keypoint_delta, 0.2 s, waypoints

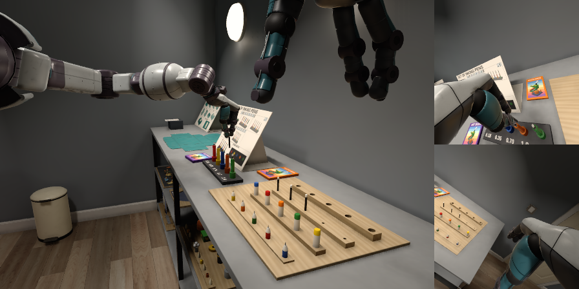R 114 9 314, 0 100 0, 93 0 37, 119, tips 21 -14 152, 30 130 154, 6 130 155. L 48 215 1109, 5 100 6, -67 7 -74, 0, tips 21 -42 154, 25 -63 155, 9 -54 85. Base. Camera 415, 0 23 97, 100 2 0

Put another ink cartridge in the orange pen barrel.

R501500499499499500499500500 L490514519500500501500500501t502494498i500499500m500500500 B500500500
